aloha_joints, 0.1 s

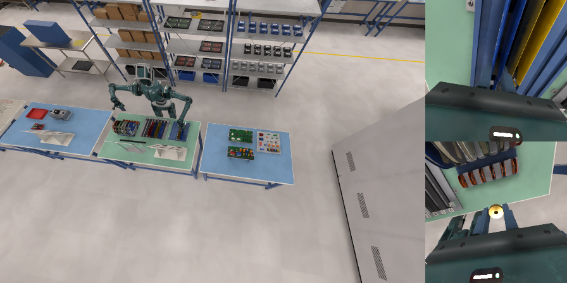R joints 137 88 -123 126 -80 100 -141, 320 -369 216, 0 0 -100, -1 -100 0, 29. L joints 103 77 -123 96 91 -69 19, 413 458 49, 0 0 -100, 2 -100 0, 20. Torso joints 493. Base. Camera 1325 1028 1799, -41 -7 -91, -15 99 0
[1.790, 1.335, -2.145, 1.673, 1.581, -1.205, 0.339, 0.18, 2.389, 1.529, -2.149, 2.199, -1.401, 1.750, -2.456, 0.26, 0.493, 0.000, 0.000, 0.000]

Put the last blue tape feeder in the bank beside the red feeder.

[1.853, 1.364, -2.096, 1.709, 1.588, -1.312, 0.346, 0.00, 2.390, 1.533, -2.148, 2.200, -1.402, 1.752, -2.458, 0.00, 0.493, 0.000, 0.000, 0.000]
